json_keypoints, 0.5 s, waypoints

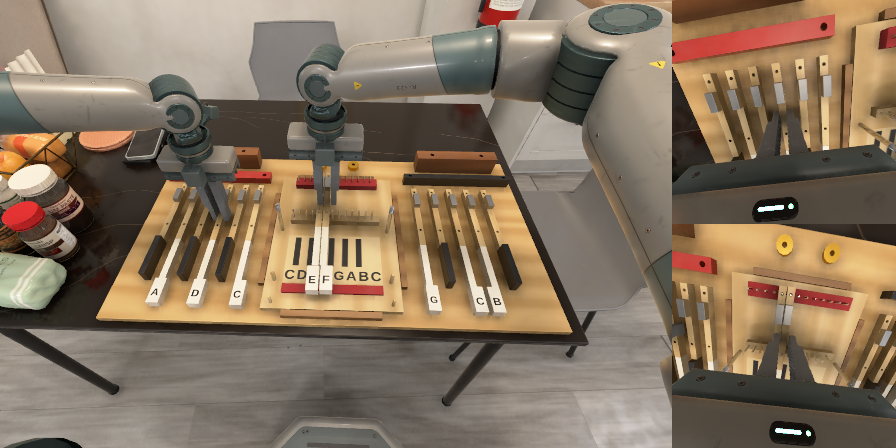R 599 39 69, -1 1 -100, 1 -100 -1, 16. L 578 270 31, -1 0 -100, 1 -100 0, 11. Base. Head 2 51. Camera 132 4 564, 62 2 -78, 4 -100 0
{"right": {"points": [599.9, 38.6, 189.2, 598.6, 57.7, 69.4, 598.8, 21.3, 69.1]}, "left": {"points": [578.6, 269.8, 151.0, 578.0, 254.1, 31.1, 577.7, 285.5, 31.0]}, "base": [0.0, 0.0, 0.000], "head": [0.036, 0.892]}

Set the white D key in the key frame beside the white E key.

{"right": {"points": [592.1, -43.1, 226.8, 590.9, -23.9, 106.9, 591.1, -60.3, 106.7]}, "left": {"points": [583.6, 225.1, 235.1, 583.0, 214.8, 115.1, 582.8, 235.2, 115.1]}}
